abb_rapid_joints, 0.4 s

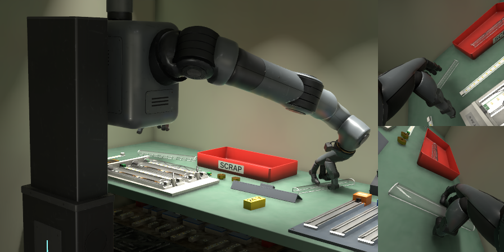R joints 59 43 -64 47 113 -53 -64, 685 -255 863, -1 0 -100, 46 89 0, 22, tips 17 20 108, 26 73 110, 6 44 75, -13 40 67. L joints 4 30 6 116 32 -82 4, 540 362 986, 1 -1 -100, -99 11 -1, 96, tips 17 13 122, 29 -106 123, 6 -107 125, -18 -107 121. Torso joints 735. Base. Camera -890 -1035 1331, 75 64 -16, 65 -76 2
T_ROB_R: MoveAbsJ [58.5,42.5,-64.3,47.0,113.3,-52.9,-64.3], vmax, fine, tool0;
T_ROB_R: g_MoveTo 22.4;
T_ROB_R: Set_thumb [17.3,19.6,107.8];
T_ROB_R: Set_index [26.3,73.0,109.8];
T_ROB_R: Set_middle [5.6,44.1,74.6];
T_ROB_R: Set_ring [-13.1,40.3,66.6];
T_ROB_L: MoveAbsJ [4.0,29.6,6.4,116.3,31.7,-82.2,3.6], vmax, fine, tool0;
T_ROB_L: g_MoveTo 96.0;
T_ROB_L: Set_thumb [16.9,12.7,122.0];
T_ROB_L: Set_index [29.1,-106.0,123.5];
T_ROB_L: Set_middle [5.6,-107.1,124.5];
T_ROB_L: Set_ring [-18.0,-107.0,121.0];
Set_torso [735.0];
Set_base [0.0,0.0,0.0];

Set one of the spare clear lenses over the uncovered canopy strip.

T_ROB_R: MoveAbsJ [58.7,42.3,-64.1,46.4,113.4,-53.2,-64.6], vmax, fine, tool0;
T_ROB_R: Set_thumb [17.7,20.3,107.3];
T_ROB_R: Set_index [26.3,73.0,108.9];
T_ROB_R: Set_middle [5.6,44.1,74.7];
T_ROB_R: Set_ring [-13.3,40.3,66.7];
T_ROB_L: Set_thumb [16.8,12.6,122.0];
T_ROB_L: Set_middle [5.6,-106.9,124.6];
Set_base [-0.1,0.0,0.0];
